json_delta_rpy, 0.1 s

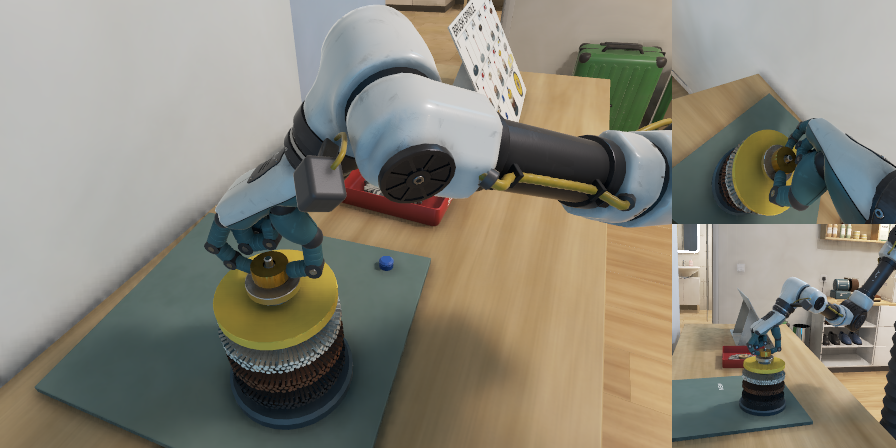R 520 -403 952, 0 0 -100, 90 -44 0, 19, tips 17 23 107, 17 70 108, 6 44 63, -10 42 57, -22 41 51. Base. Camera 513 -91 1250, -15 -77 -62, -97 24 -6

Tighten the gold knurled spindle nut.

{"arm": {"position": {"x": -0.5, "y": 0.3, "z": -0.1}, "rotation": {"roll": 0.0, "pitch": -0.2, "yaw": -12.0}, "grip": 0.04, "ring": {"ring_x": -0.1, "ring_y": 1.1, "ring_z": -1.0}}}
